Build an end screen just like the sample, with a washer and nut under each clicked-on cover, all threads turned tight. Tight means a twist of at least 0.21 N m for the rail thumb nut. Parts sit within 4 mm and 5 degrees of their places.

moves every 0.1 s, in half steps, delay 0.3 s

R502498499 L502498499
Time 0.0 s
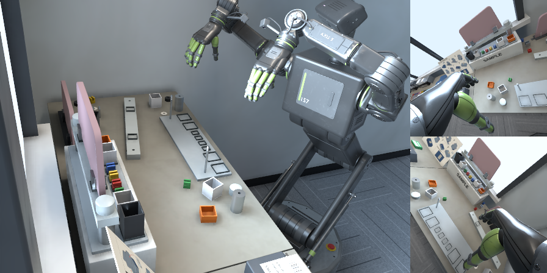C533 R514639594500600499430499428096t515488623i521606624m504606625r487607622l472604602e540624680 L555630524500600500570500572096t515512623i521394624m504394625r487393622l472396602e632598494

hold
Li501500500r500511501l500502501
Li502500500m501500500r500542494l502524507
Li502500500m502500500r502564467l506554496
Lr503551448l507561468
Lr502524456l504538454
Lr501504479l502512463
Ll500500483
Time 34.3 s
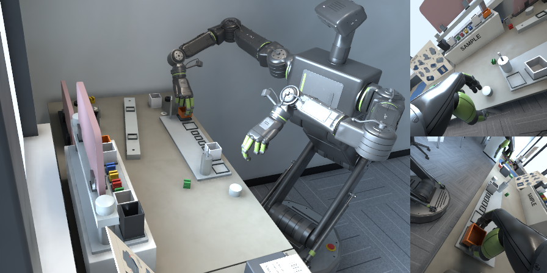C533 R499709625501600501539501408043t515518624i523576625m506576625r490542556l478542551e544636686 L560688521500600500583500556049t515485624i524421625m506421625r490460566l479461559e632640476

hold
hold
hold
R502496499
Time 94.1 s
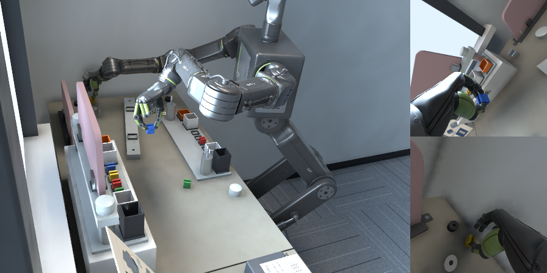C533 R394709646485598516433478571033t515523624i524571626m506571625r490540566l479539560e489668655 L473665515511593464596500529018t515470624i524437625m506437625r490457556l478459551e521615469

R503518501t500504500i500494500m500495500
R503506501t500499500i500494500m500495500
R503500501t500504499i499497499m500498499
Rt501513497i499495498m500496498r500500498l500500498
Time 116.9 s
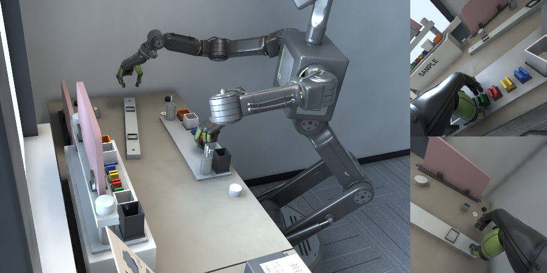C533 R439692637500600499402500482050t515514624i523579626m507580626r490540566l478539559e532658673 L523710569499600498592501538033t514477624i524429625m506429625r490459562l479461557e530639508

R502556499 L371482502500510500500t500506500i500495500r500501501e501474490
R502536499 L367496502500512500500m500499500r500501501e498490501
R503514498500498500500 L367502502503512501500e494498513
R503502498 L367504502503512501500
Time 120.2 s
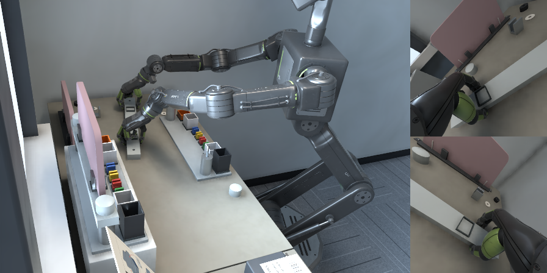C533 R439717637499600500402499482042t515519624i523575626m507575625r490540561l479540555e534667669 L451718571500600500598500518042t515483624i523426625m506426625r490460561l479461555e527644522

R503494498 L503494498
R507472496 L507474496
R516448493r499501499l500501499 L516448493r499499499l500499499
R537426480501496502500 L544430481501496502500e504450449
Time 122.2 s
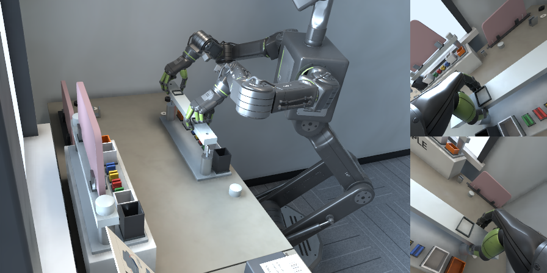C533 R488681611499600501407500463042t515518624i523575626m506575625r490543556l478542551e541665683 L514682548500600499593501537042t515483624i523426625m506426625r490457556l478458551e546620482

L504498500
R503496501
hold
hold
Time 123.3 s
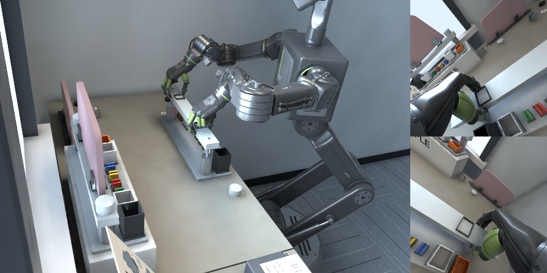C533 R488683610500600500407500463042t515518624i523575626m506575625r490543556l478542551e542666683 L515684547500600499593500537042t515483624i523426625m506426625r490457556l478458551e546621481

R499500503 L502502499
R499506503 L503508501502500499500
R502512503 L503512501
R502514503 L502512499
R501512502 L502512499
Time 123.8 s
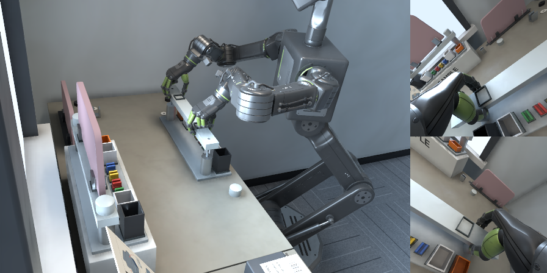C533 R488684611500600500407500463042t515518624i523575626m506575625r490543556l478542551e542667683 L515685547500600500593500537042t515483624i523426625m506426625r490457556l478458551e545622481

R501508502 L502508499
R503502501 Lt502464489
hold
R503498501 L504498500
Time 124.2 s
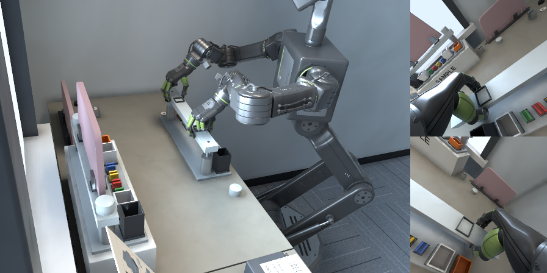C533 R488687611500600500407500463042t515518624i523575626m506575625r490543556l478542551e543668684 L514688547500600500593500537042t515483624i523426625m506426625r490457556l478458551e545624481

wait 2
R503498501 L503500498
R502502499502500499500 L503504498
R502510499 L503512498
R503518501 L503518498
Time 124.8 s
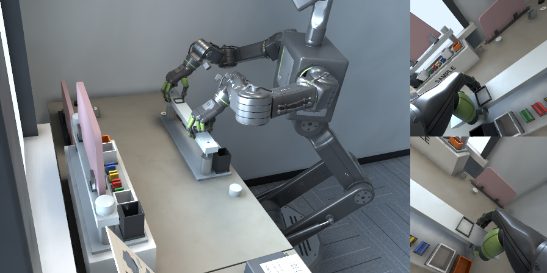C533 R488688611500600500407500463042t515518624i523575626m506575625r490543556l478542551e543668684 L514688547500600500593500537042t515483624i523426625m506426625r490457556l478458551e545624482

R501514502 L502514499
hold
hold
hold
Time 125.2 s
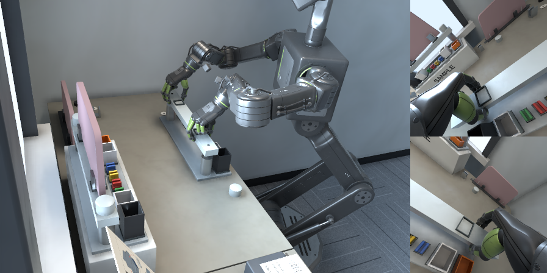C533 R488690610500600501407501462042t515518624i523575626m506575625r490543556l478542551e544669683 L515691547501600500593499537042t515483624i523426625m506426625r490457556l478458551e545626482

hold
R501508502 L502506499
R501518502 L502518499e498508504
R502520503 L504522500e496506505
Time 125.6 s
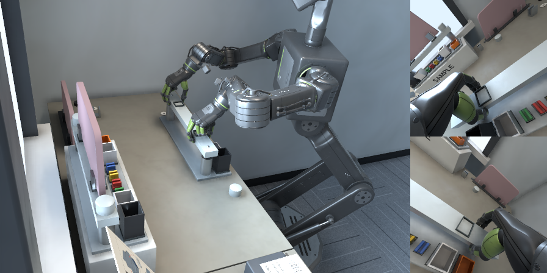C533 R488691610501600501407501462042t515518624i523575626m506575625r490543556l478542551e544670683 L515692547501600500593499537042t515483624i523426625m506426625r490457556l478458551e545627482

R502518503 L503516501
R501510502 L502510499
hold
R503498501 Lt501464489
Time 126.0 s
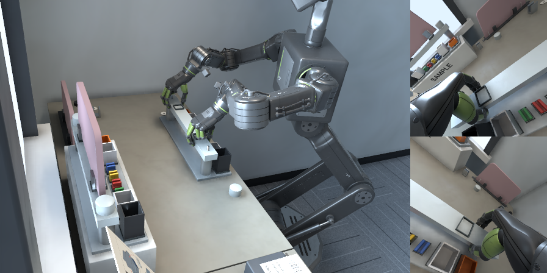C533 R488695611501600501407501462042t515518624i523575626m506575625r490543556l478542551e545672684 L515696547501600500593499537042t515483624i523426626m506426625r490457556l478458551e544628482

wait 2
R501500502t501519496i499490498m500491498
Rt499500500i500500501m500499500
Rt500498500i500502500m500502500
Rt500496500i500504500m500504500
R503500501t500491499i500509499m500509499r500499502l500499501
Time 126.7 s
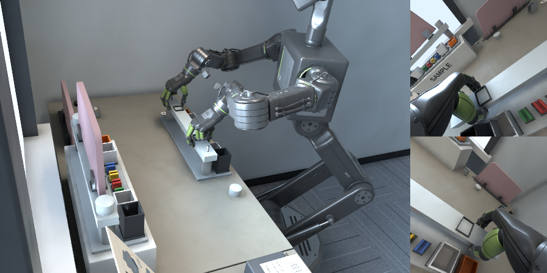C533 R488696611500600500407500462043t515518624i523575626m506575625r490543556l478542551e546672684 L515697547500600500593500537042t515483624i523426625m506426625r490457556l478458551e544629482

Rm500508500r500497503l501498505
Rt500496500i500503500m500503500r500498506l500499503
Rt500501500i500499500r500499504l501498505
R502488499l500500503
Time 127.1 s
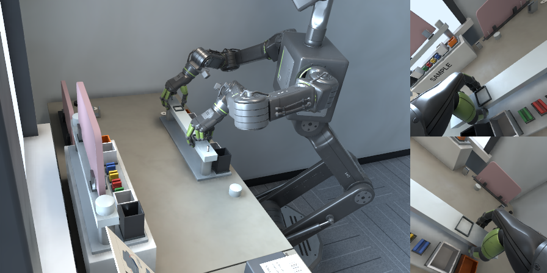C533 R488697611500600501407501463056t515511624i524582626m506582625r490542557l478542551e546672684 L515697547500600500593500537042t515483624i523426625m506426625r490457556l478458551e544629482

R502468499r500500502l500500503
R502454499500504500500r500500502l500500502
R502448499498514501500r500500502
R502456499498520501500r500500502
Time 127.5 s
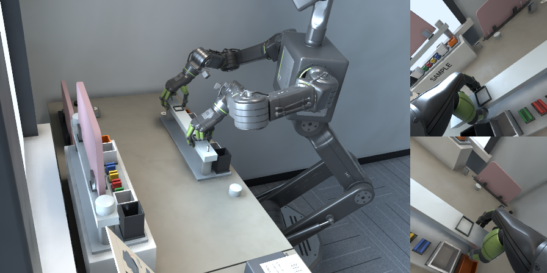C533 R488695611501600501407501463058t515510624i524583625m506583625r490541562l478540557e545671684 L515697547500600500593500537042t515483624i523426625m506426625r490457556l478458551e544629482

R502474499501524502500r500500502l501500501
R502486499501520502500r500500502
hold
Rl500499501
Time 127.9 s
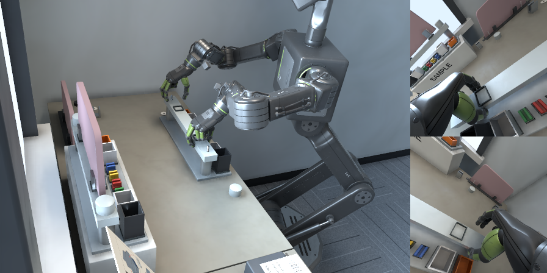C533 R488686611500600500404500473058t515510624i524583625m506583625r490540564l478540558e541669681 L515697547500600500593500537042t515483624i523426625m506426625r490457556l478458551e544629482

hold
hold
hold
hold
hold
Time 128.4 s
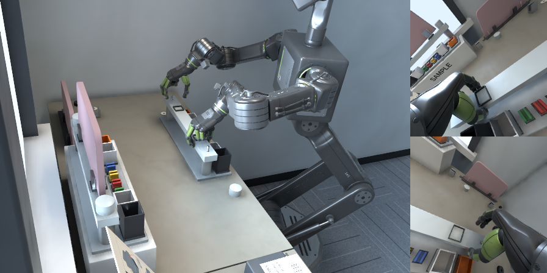C533 R488685611499600500402500479058t515510624i524583625m506583625r490540566l479539560e541669680 L515697547500600500593500537042t515483624i523426625m506426625r490457556l478458551e544629482

hold
R502498499i500501500m500499500
Rt499495501i498507501m499488496
Rt499487501i495515500m499470480
R502498499t500481500i494519499m499465462
Rt501483498i494515497m500474459
Rm501490473
Rt500496499m501497489
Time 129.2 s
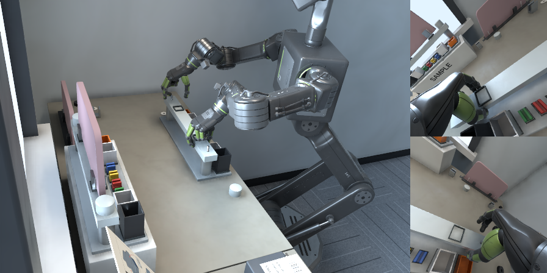C533 R488685611500600500402500479061t514502625i520594626m506561613r490540566l479539560e541669680 L515697547500600500593500537042t515483624i523426625m506426625r490457556l478458551e544629482

Rm501499494
Rm500500496
L503502498t500479496i500510498m500510497
Lt500498500i500501500m500501500
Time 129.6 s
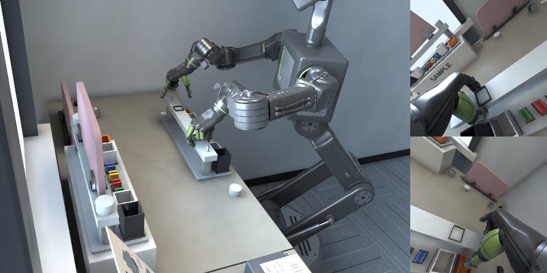C533 R488685611500600500402500479069t515488623i516602625m506543578r490540566l479539560e541669680 L515697547500600500593500537042t515483624i523426625m506426625r490457556l478458551e544629482

Lt500502500i500498500m500498500
L503502501t500504500i499496500m500496500
L503502501t500508500i500491500m500491500r500501502l500501501
Li500491500m500492500r500501504l501502503
Lt500503500i500496500m500496500l501502506
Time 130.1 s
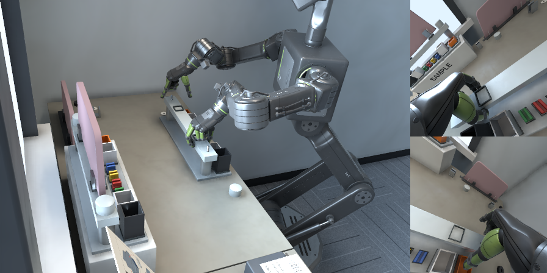C533 R488685611500600500402500479070t515488623i516601625m506544575r490540566l479539560e541669680 L515697547500600500593500537046t515485625i523424626m506424626r490457556l478458551e544629482

Lt500499500r500501506l500500504
R497500511500498500500t500510501i499490500 L503488501i500502500l500501502
R486504531500494500500t500511501i499489500 L502468499r500501505l500500502
R472508559498488501500t500513500i500490499 L500454500r500500502
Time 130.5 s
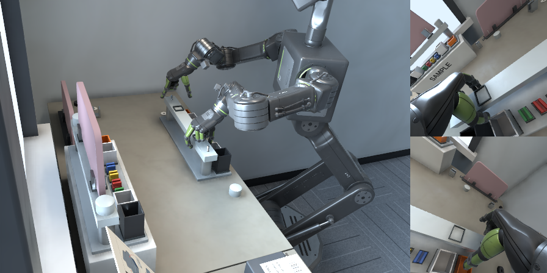C533 R488685611500600500402500479070t515488623i516601625m506544575r490540566l479539560e541669680 L515698547501600500593499537060t515491625i523416626m506416626r490459560l479460555e544629482

R459512587498482501500t500510496i500490488 L501450502r500500502
R454528595500480500500t500512490i501488482 L502460503l501500501
R462560581500482500500t501513484i501489485e541496545 L503478501
R475590552498488501500t501510486i501492492 L502494499l500500501
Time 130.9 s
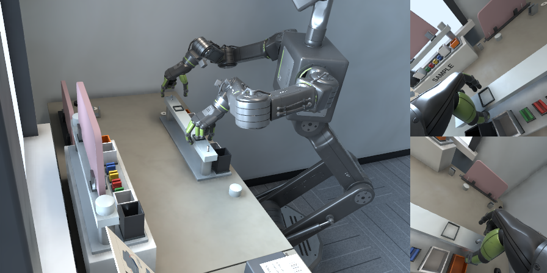C533 R484687619499600500404499473051t515501624i515590625m506544575r490540566l479539560e546667689 L515691547500600500593500537058t515490625i523417626m506417626r490460565l478460558e545625481

R489608525t501508491i501497498 Ll500501501
R499606505t500503497i501497500
R503584498t500502499i500499500
R503554498501500502500t500504499i500496499m500500498r500500499l500500499
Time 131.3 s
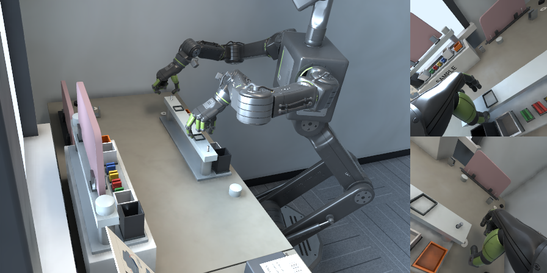C533 R476702634500600499407500462028t516516608i516575608m506544575r490540566l479539560e554670695 L515687547501600500593500537058t515490625i523417626m506417626r490460566l478460559e546624481

R502526499t500502500i500499500m500500499r500500501
Rt500504499i501496499m500500499r500500499
Rt500499500i500502500m500500501r500500501l501500500
Rt500499500
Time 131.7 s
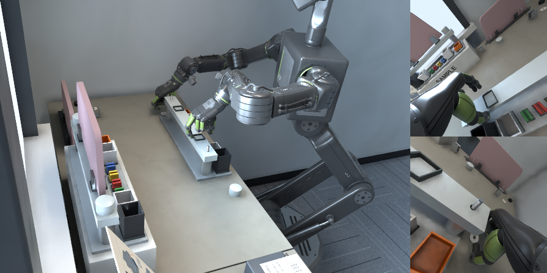C533 R476718635500600499408499462024t516519606i517573607m506544574r490540566l478539560e557674694 L515687547501600500593499537058t515490625i523417626m506417626r490460566l478461559e546624481

hold
hold
Ri500500501
hold
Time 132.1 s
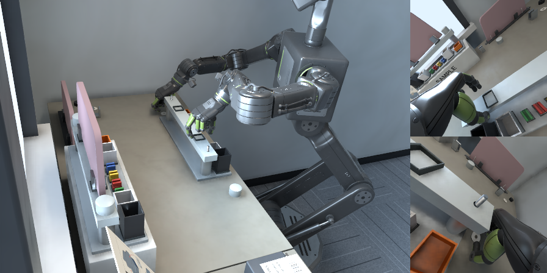C533 R476719635499600500407499462023t516520606i517573607m506544574r490540566l479539559e557675693 L515687547501600500593499537058t515490625i523417626m506417626r490460566l478461559e546624481

R503506501
R501520502
R501526502
R502516499
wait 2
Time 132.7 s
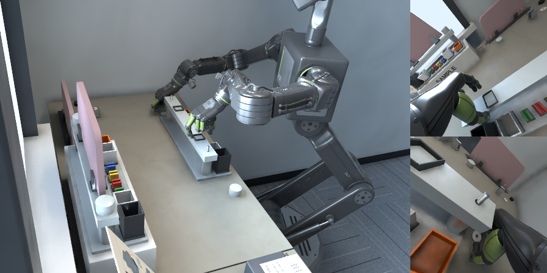C533 R476722635499600500407499462023t516520606i517574608m506544574r490540566l479539559e558676693 L515687547501600500593499537058t515490625i523417626m506417626r490460566l478461559e546624481

Rt500505500i500495500
hold
Ri500495500
Rt501502500i501495500
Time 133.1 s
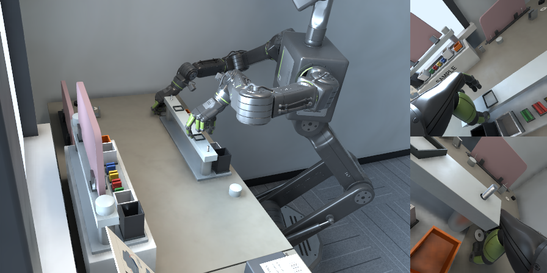C533 R476723635499600500407499462022t516521606i517572608m506544574r490540566l479539559e558676693 L515687547501600500593499537058t515490625i523417626m506417626r490460566l478461559e546624481

Rt501502500i501495500
Ri501495500
Rt500503500i500495500
Rt500499500i500499500
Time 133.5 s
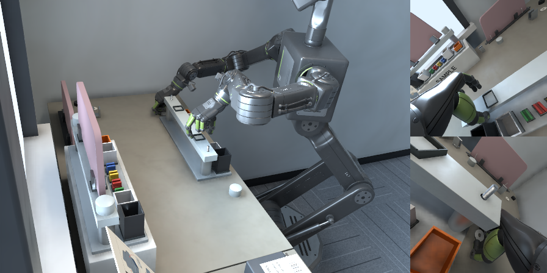C533 R476723635499600500407499462014t517526606i518566608m506544574r490540566l479539559e558676693 L515687547501600500593499537058t515490625i523417626m506417626r490460566l478461559e546624481

Rt500502499i500498498m500500498r500500498l500500499
Rt500503499i501497498m500500497r500500497l500500497
Rt500504499i501496498m500500497
Rm500500497r500500497l501500497
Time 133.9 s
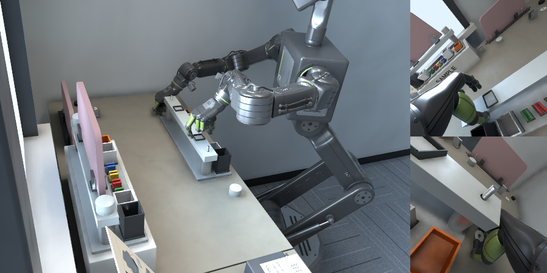C533 R476723635499600500407499462013t517526606i518564608m506544574r490540566l479539559e558676693 L515687547501600500593499537058t515490625i523417626m506417626r490460566l478461559e546624481

Ri501494498m500500497r500500497l501501497
Rm500500497
Rm500500497r500500497l500501498
R500496500
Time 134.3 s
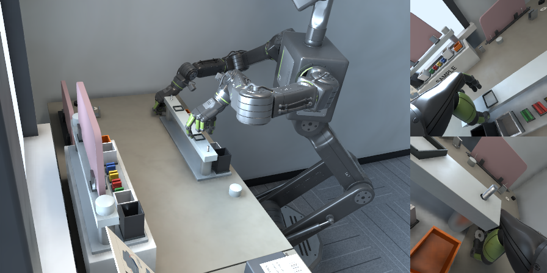C533 R476723635499600500407499462012t518527607i518565608m506544570r490540562l479539555e558676693 L515687547501600500593499537058t515490625i523417626m506417626r490460566l478461559e546624481

R502474499m500500497r500501498l500501498
R502446499
R502412499
R503388498i500495498m500501499r499501499
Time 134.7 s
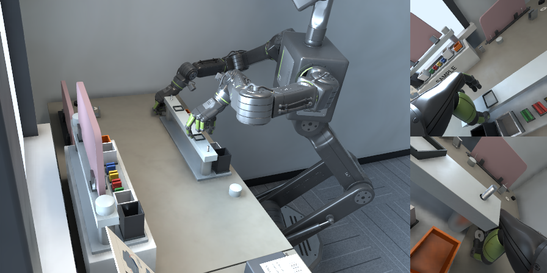C533 R476721635499600500407499462012t518527607i518564608m506544567r490540559l479540553e558676693 L515687547501600500593499537058t515490625i523417626m506417626r490460566l478461559e546624481

R508376486500506500500
R518382468499514498500e461464488
R529410448499528498500e457482470
R537448434500540500500e455500452
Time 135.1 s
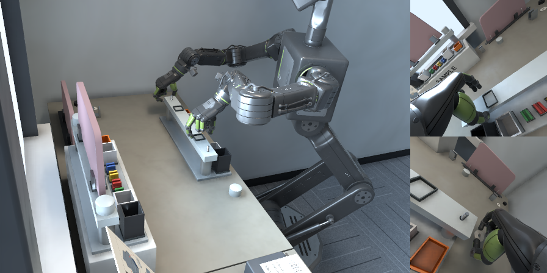C533 R477699634499600500407499464012t518527607i517564608m506545565r490542558l479541552e553669695 L515687547501600500593500537058t515490625i523417626m506417626r490460566l478461559e546624481

R532490444500532500500
R518516468
R509522488502504499500
hold
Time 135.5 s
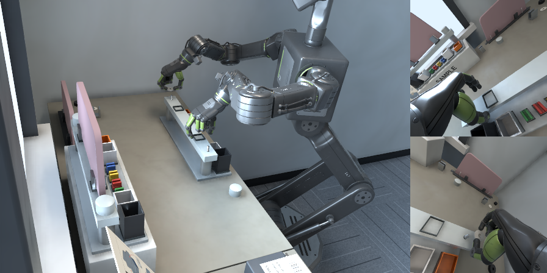C533 R483687622499600499401499486012t518527607i517564608m506545565r490542558l479541552e545668687 L515687547501600500593499537058t515490625i523417626m506417626r490460566l478461559e546624481

R502502499
hold
R502498499
hold
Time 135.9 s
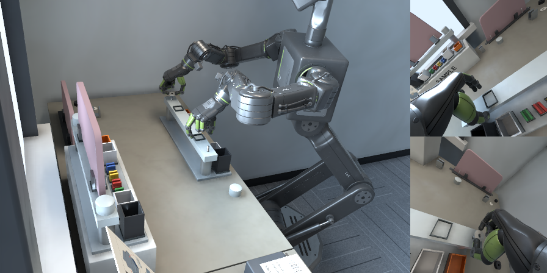C533 R484690620499600500401499488012t518527607i517564608m506545565r490542558l479541552e545669686 L515687547501600500593499537058t515490625i523417626m506417626r490460566l478461559e546624481

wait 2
R501498502497498499500
R501502502496498500500
R501510502
R503518501
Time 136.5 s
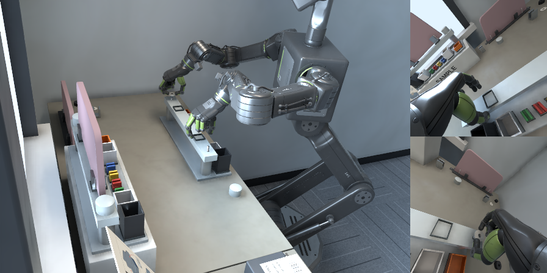C533 R484690620500600499401499487012t518527607i517564608m506545565r490542558l479541552e545669686 L515687547501600500593499537058t515490625i523417626m506417626r490460566l478461559e546624481

R503522501
R503520501
R502510499
R502504499
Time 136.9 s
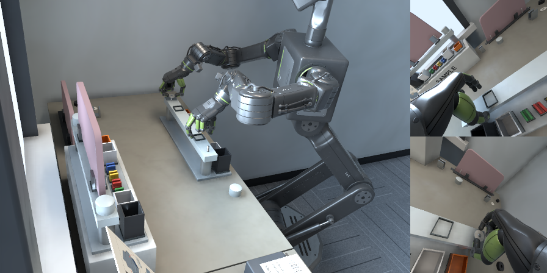C533 R484694620499600498401499487012t518527607i517564608m506545565r490542558l479541552e547671687 L515687547501600500593499537058t515490625i523417626m506417626r490460566l478461559e546624481

hold
hold
Rt498503498r500501499
hold
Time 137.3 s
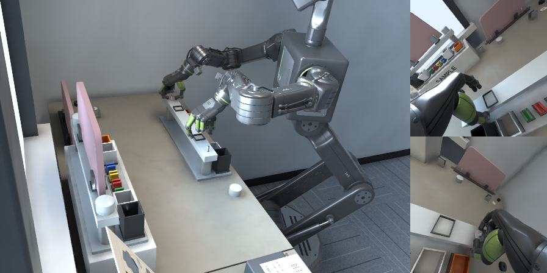C533 R484696620499600498401499487012t518527607i517564608m506545565r490542558l479541552e548672687 L515687547501600500593499537058t515490625i523417626m506417626r490460566l478461559e546624481

Rt499502498i501496498
Rt500501499i500498499r500499500
Rt501499500i500501500
Rt501496501i500503500
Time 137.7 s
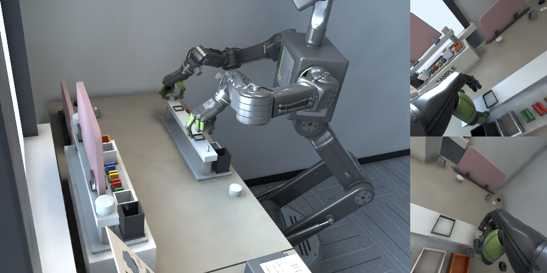C533 R484696620499600498401499487012t517528607i517565608m506545565r490542557l479541552e548672687 L515687547501600500593499537058t515490625i523417626m506417626r490460566l478461559e546624481

Rt500494502i499505500
Rt499496500i499505500m500499504r500500502l500499502
Rt499499499m500500506
Ri500501499m500499507r500499506l500499505
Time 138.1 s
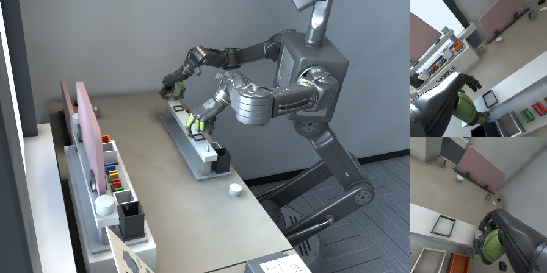C533 R484696620499600498401499487017t518524608i517567608m506545565r490541558l479541552e548672687 L515687547501600500593499537058t515490625i523417626m506417626r490460566l478461559e546624481

R501496502m500500505
R501482502m500499504r500499504l500500502
R500466500m500500502r500500502l500500502
R502458499r500500502
